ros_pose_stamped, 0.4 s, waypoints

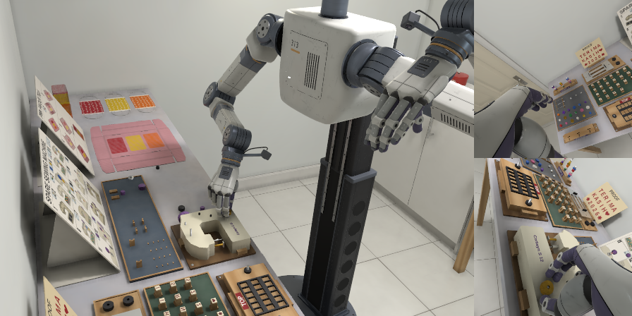R 346 -34 66, 0 0 -100, 79 61 0, 27, tips 15 25 124, 23 67 125, 7 68 125, -10 41 66, -21 39 59. L 321 472 535, 0 0 -100, -100 0 0, 96, tips 15 12 123, 21 -106 124, 4 -106 125, -13 -107 122, -28 -104 102. Base. Camera 939 921 859, -48 -74 -48, -85 53 4
right_pose: {position: {x: 0.3463, y: -0.0343, z: 0.0656}, orientation: {x: 0.439, y: 0.898, z: 0.000, w: 0.001}}
right_gripper: {position: 0.0271}
right_thumb: {thumb_x: 0.0148, thumb_y: 0.0251, thumb_z: 0.1241}
right_index: {index_x: 0.0234, index_y: 0.0666, index_z: 0.1248}
right_middle: {middle_x: 0.0065, middle_y: 0.0679, middle_z: 0.1251}
right_ring: {ring_x: -0.0098, ring_y: 0.0405, ring_z: 0.0656}
right_little: {little_x: -0.0210, little_y: 0.0393, little_z: 0.0592}
left_pose: {position: {x: 0.3210, y: 0.4722, z: 0.5347}, orientation: {x: -0.708, y: 0.707, z: 0.000, w: 0.000}}
left_gripper: {position: 0.0960}
left_thumb: {thumb_x: 0.0150, thumb_y: 0.0120, thumb_z: 0.1231}
left_index: {index_x: 0.0211, index_y: -0.1057, index_z: 0.1242}
left_middle: {middle_x: 0.0040, middle_y: -0.1062, middle_z: 0.1253}
left_ring: {ring_x: -0.0126, ring_y: -0.1069, ring_z: 0.1215}
left_little: {little_x: -0.0282, little_y: -0.1044, little_z: 0.1022}
base: {forward: 0.0000, left: 0.0000, turn_left: 0.000}

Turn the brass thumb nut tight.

right_pose: {position: {x: 0.3452, y: -0.0337, z: 0.0658}, orientation: {x: 0.436, y: 0.900, z: 0.002, w: -0.001}}
right_gripper: {position: 0.0021}
right_thumb: {thumb_x: 0.0170, thumb_y: 0.0439, thumb_z: 0.1189}
right_index: {index_x: 0.0224, index_y: 0.0578, index_z: 0.1227}
right_middle: {middle_x: 0.0055, middle_y: 0.0583, middle_z: 0.1218}
right_ring: {ring_x: -0.0098, ring_y: 0.0405, ring_z: 0.0626}
right_little: {little_x: -0.0210, little_y: 0.0393, little_z: 0.0572}
left_pose: {position: {x: 0.3199, y: 0.4728, z: 0.5348}, orientation: {x: -0.708, y: 0.707, z: 0.000, w: 0.000}}
base: {forward: 0.0001, left: 0.0001, turn_left: 0.000}
